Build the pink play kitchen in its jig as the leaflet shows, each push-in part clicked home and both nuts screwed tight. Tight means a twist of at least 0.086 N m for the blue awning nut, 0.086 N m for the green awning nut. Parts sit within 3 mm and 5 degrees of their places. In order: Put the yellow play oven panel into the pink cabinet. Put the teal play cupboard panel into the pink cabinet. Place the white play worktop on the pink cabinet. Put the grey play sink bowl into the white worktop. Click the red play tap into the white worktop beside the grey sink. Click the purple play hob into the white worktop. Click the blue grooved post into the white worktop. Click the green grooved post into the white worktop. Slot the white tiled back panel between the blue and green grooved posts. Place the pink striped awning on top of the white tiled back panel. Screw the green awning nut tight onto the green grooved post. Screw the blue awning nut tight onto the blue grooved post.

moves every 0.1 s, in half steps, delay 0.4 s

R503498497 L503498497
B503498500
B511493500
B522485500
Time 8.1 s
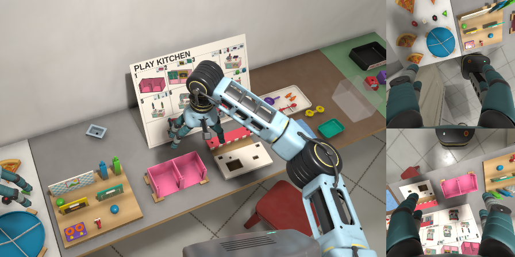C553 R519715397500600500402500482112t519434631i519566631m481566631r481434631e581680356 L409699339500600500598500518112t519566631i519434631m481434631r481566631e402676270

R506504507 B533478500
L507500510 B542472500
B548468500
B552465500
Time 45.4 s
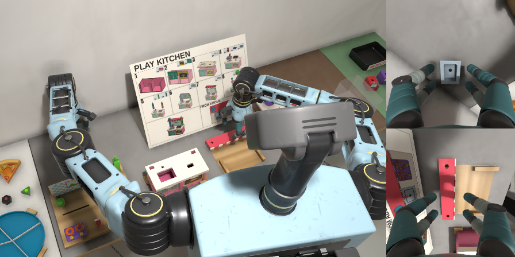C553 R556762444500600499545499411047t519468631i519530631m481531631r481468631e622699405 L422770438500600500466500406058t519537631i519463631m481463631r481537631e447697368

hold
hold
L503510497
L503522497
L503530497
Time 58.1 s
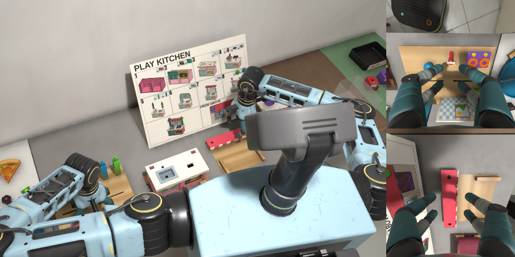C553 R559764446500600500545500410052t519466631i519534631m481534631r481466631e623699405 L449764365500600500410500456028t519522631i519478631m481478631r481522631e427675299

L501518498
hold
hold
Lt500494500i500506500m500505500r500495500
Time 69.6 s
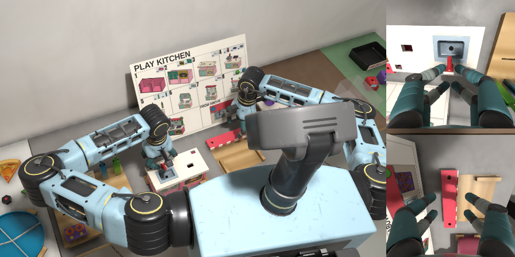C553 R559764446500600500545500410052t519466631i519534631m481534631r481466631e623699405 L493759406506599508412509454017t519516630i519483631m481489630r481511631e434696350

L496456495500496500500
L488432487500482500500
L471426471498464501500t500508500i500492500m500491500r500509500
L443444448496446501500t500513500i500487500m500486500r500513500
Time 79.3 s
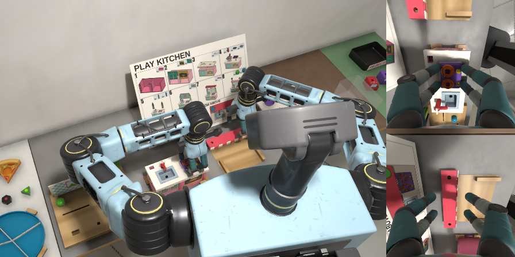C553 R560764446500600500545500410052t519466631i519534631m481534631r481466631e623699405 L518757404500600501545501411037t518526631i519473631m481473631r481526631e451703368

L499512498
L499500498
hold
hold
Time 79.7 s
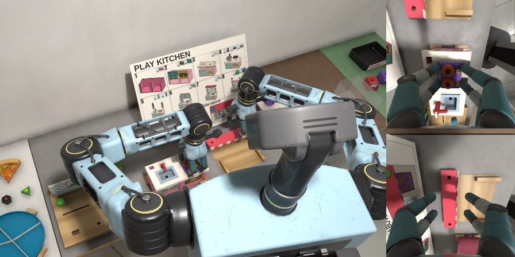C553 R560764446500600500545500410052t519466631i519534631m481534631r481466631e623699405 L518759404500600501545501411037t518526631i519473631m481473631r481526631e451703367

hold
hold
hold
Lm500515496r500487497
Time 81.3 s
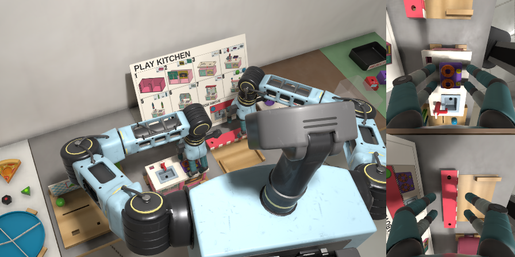C553 R560764446500600500545500410052t519466631i519534631m481534631r481466631e623699405 L518759404500600501545501411055t518537631i519465631m481466631r481536631e451704367

L426442490497500505500t500488500i500512500m500512500r500488500
L401450487498502507500
L381464484496502507500t500489500i500511500m500511500r500488500
L371472485496500507500i500505500r500495500
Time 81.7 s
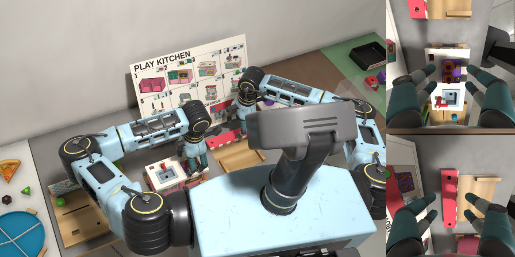C553 R560764446500600500545500410052t519466631i519534631m481534631r481466631e623699405 L517755404500600500545501411054t518536631i519465631m481465631r481537631e450702367

L368482484496500507500r500496500
L366486484496500507500t500498500i500504499m500504499r500497500
L366492482496500507500t500495498i500509497m500509497r500491498e454466420
L366494482494500508500t500499500i500503500m500503500r500498500e461466424
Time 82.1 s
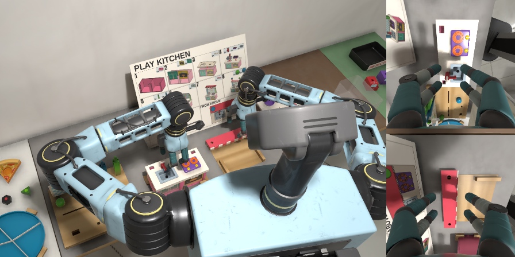C553 R559764446500600500545500410052t519466631i519534631m481534631r481466631e623699405 L500747402497600499544501410031t518524631i519476631m481476631r481525631e441697360

L366498482494500508500t500501501i500498501m500497501r500500501
L368498484496500507500r500503501
L379500485498500507500m500496501
L396498486498500507500
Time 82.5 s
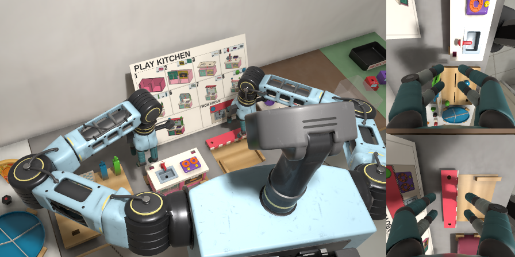C553 R559764446500600500545500410052t519466631i519534631m481534631r481466631e623699405 L478745400493600497544500410022t518520630i519482630m481482630r481520630e431692346

L422498489498500507500i500499500
L448498492
L472500496
hold
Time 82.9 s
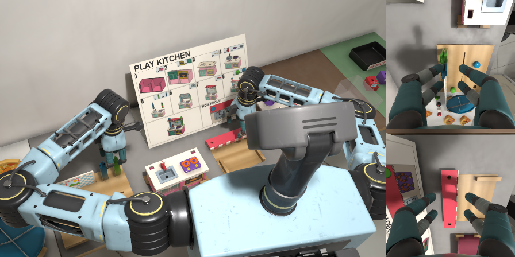C553 R559764446500600500545500410052t519466631i519534631m481534631r481466631e623699405 L457745397490599495544500410027t518522631i519479631m481478631r481522631e426687334

hold
L501498498
hold
hold
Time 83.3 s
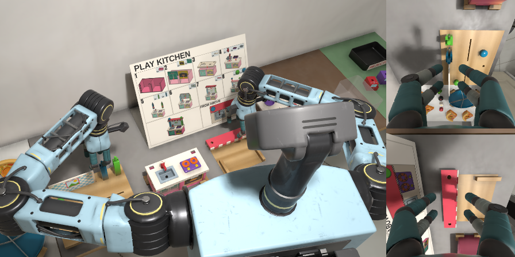C553 R559764446500600500545500410052t519466631i519534631m481534631r481466631e623699405 L448745396488599494544500410028t518522631i519478631m481478631r481522631e425685329

hold
hold
hold
L504498499
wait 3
L498510501
L497526503
L497548503
L500564500
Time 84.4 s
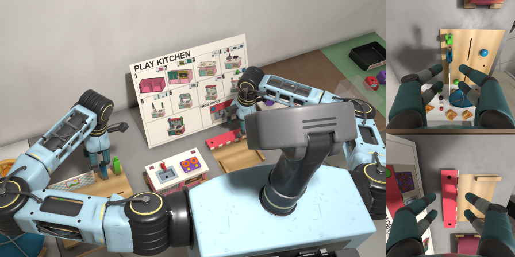C553 R559764446500600500545500410052t519466631i519534631m481534631r481466631e623699405 L448745396488599494544500410028t518522631i519478631m481478631r481522631e425685329

L500560500
L501544498
L501524498
hold
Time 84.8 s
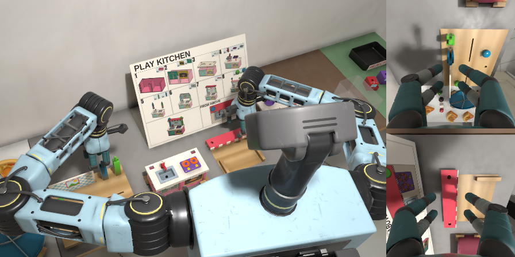C553 R559764446500600500545500410052t519466631i519534631m481534631r481466631e623699405 L447749397488599494544500410028t518522631i519478631m481478631r481522631e425686329

hold
Lt500493500i500506500m500506500r500494500
Lt500496499i500502499m500503499r500497499
Lt500492498i500511497m500512497r500489497
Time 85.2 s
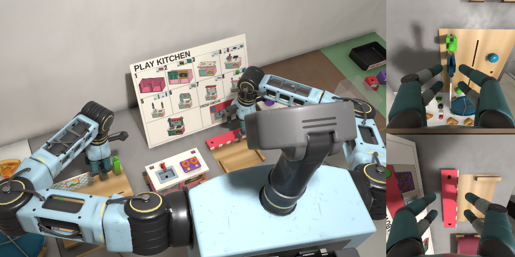C553 R559764446500600500545500410052t519466631i519534631m481534631r481466631e623699405 L447757397488599494544500410028t518522631i519478631m481478631r481522631e426689330

Lt500495500i500505500m500505500r500496500
Li500503501
Lt500503500i500496501m500502501r500499501
Lt500503500m500503501r500497501
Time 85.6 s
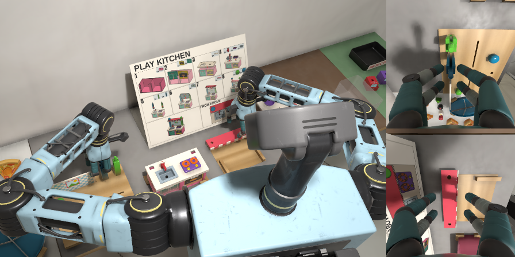C553 R559764446500600500545500410052t519466631i519534631m481534631r481466631e623699405 L447758397488599494544500410020t518518631i519481631m481481631r481519631e426689330

Lm500503500
Lt500498499i500503499m500502499r500499499
L501488498t500491497i500514496m500511495r500490495
L503476497t500496500i500504500m500501500r500498500
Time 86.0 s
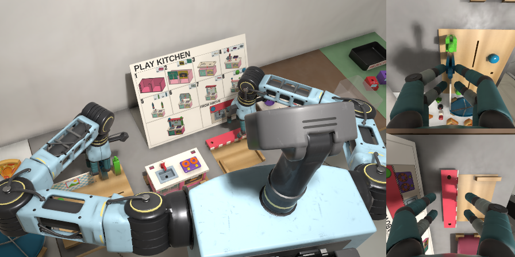C553 R559764446500600500545500410052t519466631i519534631m481534631r481466631e623699405 L447757397488599494544500410015t518515631i519484631m481486631r481515631e426689330

L505456496t500501501i500499501r500501501
L512440492t500495498i500509497m500506498r500494498
L532424482t500488494i500519491m500517491r500484492
L554414472t500485493i500524488m500521488r500479489
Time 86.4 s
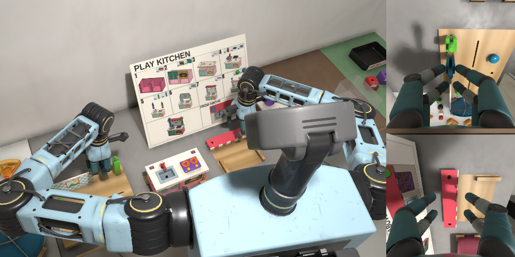C553 R559764446500600500545500410052t519466631i519534631m481534631r481466631e623699405 L447757397488599494544500410013t518514630i519485630m481491630r481511630e426689330

L575416466r500482490
L588424466t500486494i500523488m500519489r500481489e502488522
L600436479r500482490e508494548
L607446496498498501500
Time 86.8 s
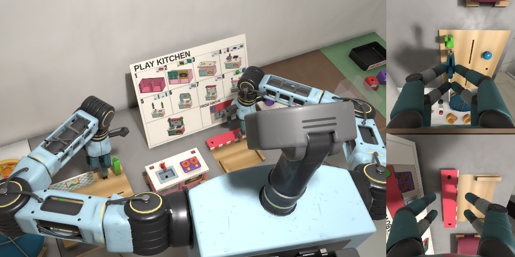C553 R559764446500600500545500410052t519466631i519534631m481534631r481466631e623699405 L449749396488599494544500410011t518513630i519486630m481495629r481507629e425687329

L611464518
L608482535
L590508539
L566528535
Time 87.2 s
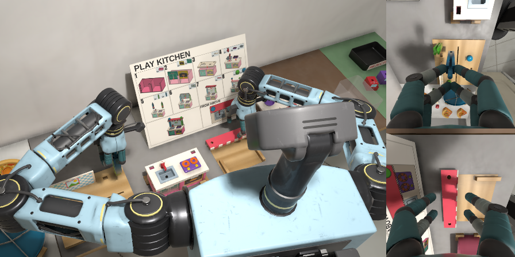C553 R559764446500600500545500410052t519466631i519534631m481534631r481466631e623699405 L462736391487599495544501410010t518513630i519486630m481496629r481506629e425684331

L539534520
L519528509
L506520500
L504512499
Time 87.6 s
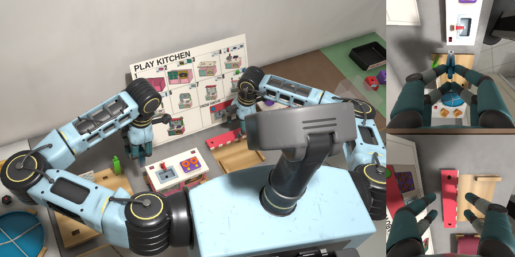C553 R559764446500600500545500410052t519466631i519534631m481534631r481466631e623699405 L479732396487599494545500411010t518513630i519486630m481496629r481506629e431687347

L501508498
hold
hold
hold
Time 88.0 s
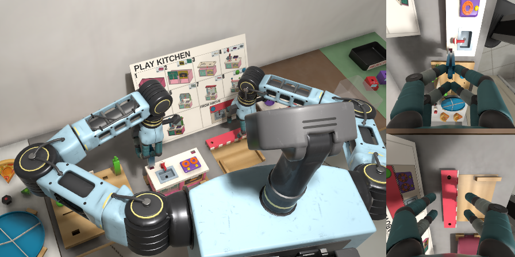C553 R559764446500600500545500410052t519466631i519534631m481534631r481466631e623699405 L484737398487599493545500411010t518513630i519486630m481496629r481506629e433690352

hold
hold
L502502499
L501506498504498499500
L501510498
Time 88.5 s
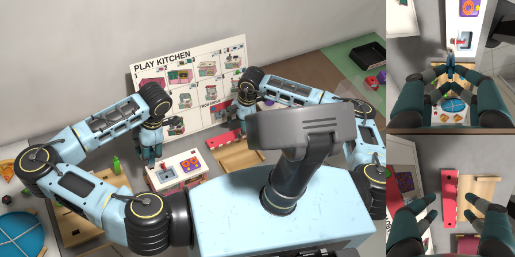C553 R559764446500600500545500410052t519466631i519534631m481534631r481466631e623699405 L484738398487599494545500411010t518513630i519486630m481496629r481506629e433690352

L501512498504500501500
L501512498
L501512498
L501512498
L499512498
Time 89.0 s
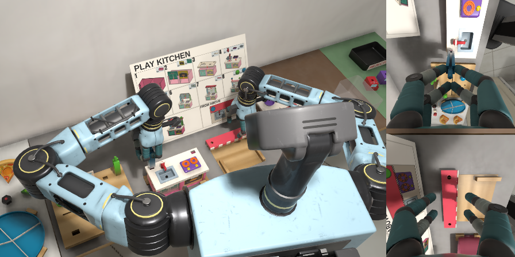C553 R559764446500600500545500410052t519466631i519534631m481534631r481466631e623699405 L484739398488599495545501411010t518513630i519486630m481496629r481506629e433690351

L499510498
L499510498
L501510498
hold
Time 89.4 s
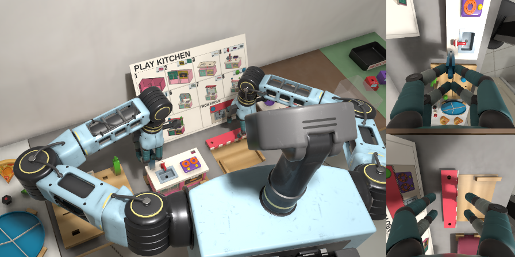C553 R559764446500600500545500410052t519466631i519534631m481534631r481466631e623699405 L484741398487599496545502411010t518513630i519486630m481496629r481506629e433691351

L499508498
L499500498
hold
hold
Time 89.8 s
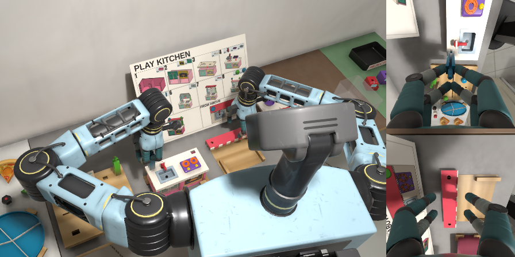C553 R560764446500600500545500410052t519466631i519534631m481534631r481466631e623699405 L484742398487599496545502411010t518512629i519487630m481496629r481506629e433691350

L501500498500500500500
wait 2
Lt500493497i500512495m500510495r500490495
Lt500500499i500501500m500501500r500501500
Lt500502500i500498500m500498500r500502500
Lt500504500i500496500m500496500r500504500
Lt500507501i500493500m500488501r500510501
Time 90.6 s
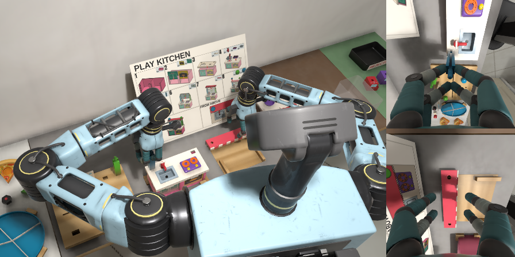C553 R559764446500600500545500410052t519466631i519534631m481534631r481466631e623699405 L484742398488599496545502411010t518513629i519486630m481495629r481506629e433691350

Lt500509501i500492500m500487501r500511501
Lt500504501i500496500m500488501r500510501
Li500499501m500493501r500506501
L501490498t500500501i500500501m500496501
L499472498r500502501
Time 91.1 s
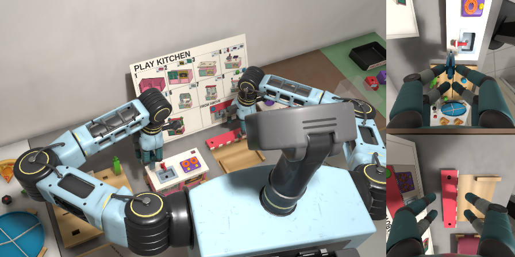C553 R559764446500600500545500410052t519466631i519534631m481534631r481466631e623699405 L484742398488599496545502411019t518517630i519482630m481491629r481511629e433692350

L496450499
L487428499501500498500m500499500
L465440502502500493500
L433478505502500491500
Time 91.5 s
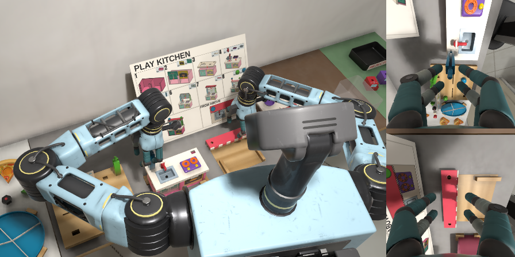C553 R559764446500600500545500410052t519466631i519534631m481534631r481466631e623699405 L484742398488599496545502411027t518522631i519478631m481480631r481520630e433691350

L407526508503500489500
L395558510503502489500
L400568508505502488500
L412562507504502491500
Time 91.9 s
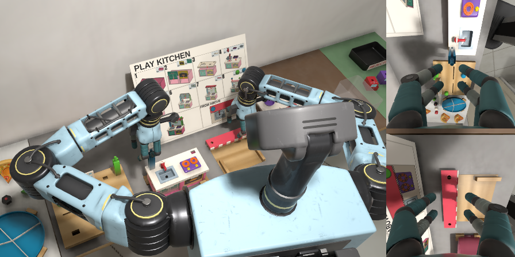C553 R560764446500600500545500410052t519466631i519534631m481534631r481466631e623699405 L482733399489599497545502411028t518522631i519478631m481478631r481522631e432688349

L433544505504500493500
L453526503
L473510501501500498500
L487502499
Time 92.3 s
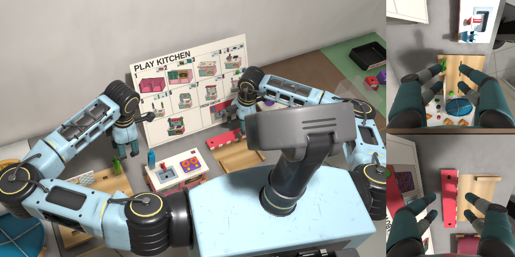C553 R559764446500600500545500410052t519466631i519534631m481534631r481466631e623699405 L466739400496600498544500410028t518522631i519478631m481478631r481522631e427688337

hold
hold
hold
L503512497
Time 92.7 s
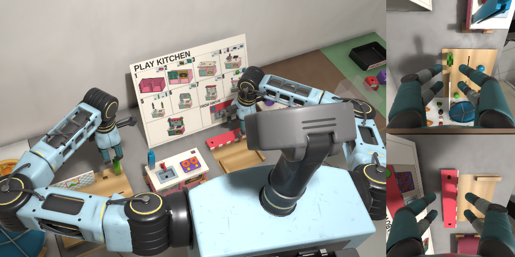C553 R559764446500600500545500410052t519466631i519534631m481534631r481466631e623699405 L457746401500600500544500410028t518522631i519478631m481478631r481522631e426687331

L503526497
L503550497
L501562498
L501560498502500501500
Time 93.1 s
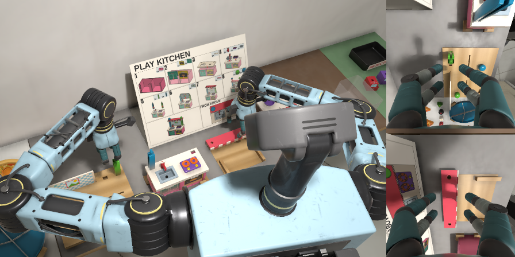C553 R559764446500600500545500410052t519466631i519534631m481534631r481466631e623699405 L456746401500600500544500410028t518522631i519478631m481478631r481522631e426687331

L501544498
L501524498
hold
L501502498500500500500
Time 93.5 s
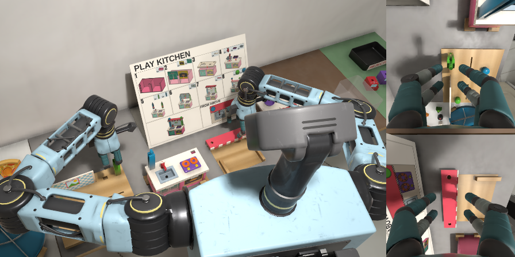C553 R559764446500600500545500410052t519466631i519534631m481534631r481466631e623699405 L456754401500600499544499410028t518522631i519478631m481478631r481522631e426689331

Lt500493500i500506500m500506500r500494500
Lt500496499i500503499m500503499r500497499
Lt500492498i500511497m500511497r500489497
Lt500495500i500505500m500504500r500495500
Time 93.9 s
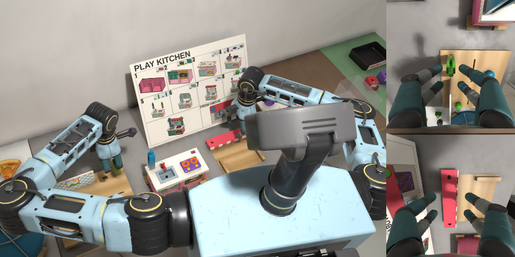C553 R559764446500600500545500410052t519466631i519534631m481534631r481466631e623699405 L456758401500600500544500410028t518522631i519478631m481478631r481522631e426691331

Lr500497501
Lt500502501i500497501m500501502r500498502
Lt500503500m500503501r500497501
L502500499m500504500
